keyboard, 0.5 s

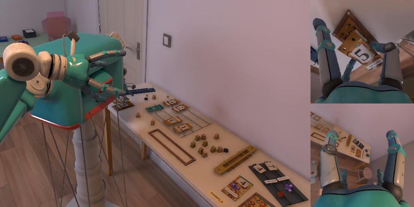R -101 278 609, 82 34 46, 44 15 -89, 126, tips 0 -73 123, 72 0 123, 0 72 123, -72 0 123. L -190 840 1493, 1 100 1, 60 1 -80, 51, tips 0 32 123, 91 0 113, 0 -32 123, -91 0 113. Base. Camera 898, 2 50 87, 100 -5 0

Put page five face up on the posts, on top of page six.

L> d17 f13 w13 j1 x14
